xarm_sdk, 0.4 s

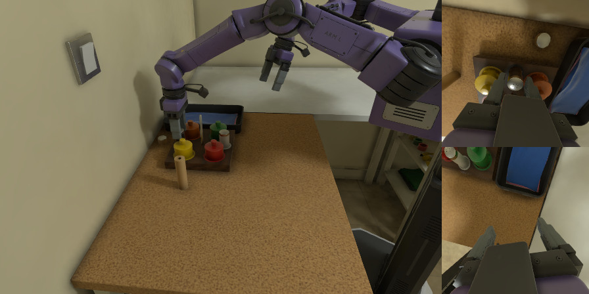R 495 58 163, 17 26 -95, 84 -55 0, 92. L 619 406 79, 0 0 -100, 48 -87 0, 43. Base. Camera 8 932 532, 54 -64 -55, -78 -63 -3
right.set_servo_cartesian([494.6, 58.1, 163.3, 180.0, -18.4, 57.0])
right.set_gripper_position(830)
left.set_servo_cartesian([619.4, 406.1, 78.7, 179.8, 0.0, 29.0])
left.set_gripper_position(391)
base.move(0.0, 0.0, 0.0)

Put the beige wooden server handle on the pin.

right.set_servo_cartesian([494.5, 58.0, 163.5, 180.0, -18.4, 57.0])
left.set_servo_cartesian([619.7, 406.2, 88.1, 179.7, -0.1, 29.0])
